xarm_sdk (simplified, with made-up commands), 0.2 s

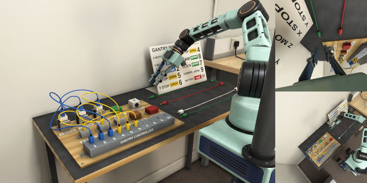R 604 -75 104, 17 62 -77, -98 0 -22, 24. Base. Camera -309 676 514, 76 -53 -37, -58 -82 -1
arm.set_servo_cartesian([604.4, -75.1, 104.3, -164.2, 37.0, -80.2])
arm.set_gripper_position(147)
base.move(0.0, 0.0, 0.0)

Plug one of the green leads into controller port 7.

arm.set_servo_cartesian([613.7, -91.4, 75.3, -172.9, 37.9, -94.5])
base.move(0.0, 0.1, 0.0)
